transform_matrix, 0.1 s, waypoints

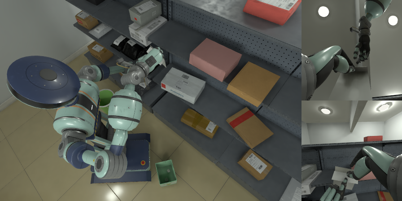R 498 126 1500, 7 77 -63, 83 30 47, 8, tips 15 30 124, 15 63 125, 6 44 75, -10 40 67. L 491 157 1439, 79 5 61, 58 29 -77, 0, tips 14 -44 124, 17 -52 126, 6 -45 63, -10 -44 55. Camera 527 -483 2091, -8 52 -85, 99 -3 -10
right matrix: -0.551 0.832 0.071 0.498 0.556 0.302 0.774 0.126 0.623 0.466 -0.629 1.500; gripper: 0.008; thumb: 0.015 0.030 0.124; index: 0.015 0.063 0.125; middle: 0.006 0.044 0.075; ring: -0.010 0.040 0.067
left matrix: 0.217 0.575 0.789 0.491 -0.956 0.288 0.052 0.157 -0.197 -0.765 0.613 1.439; gripper: 0.000; thumb: 0.014 -0.044 0.124; index: 0.017 -0.052 0.126; middle: 0.006 -0.045 0.063; ring: -0.010 -0.044 0.055

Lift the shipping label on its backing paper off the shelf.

right matrix: -0.550 0.832 0.071 0.498 0.558 0.303 0.772 0.126 0.621 0.464 -0.631 1.501; gripper: 0.007; index: 0.015 0.064 0.125; middle: 0.006 0.043 0.074; ring: -0.010 0.040 0.066
left matrix: 0.230 0.570 0.789 0.490 -0.953 0.298 0.063 0.158 -0.199 -0.766 0.611 1.438; thumb: 0.024 -0.080 0.104; index: 0.025 -0.015 0.104; middle: 0.006 -0.044 0.063
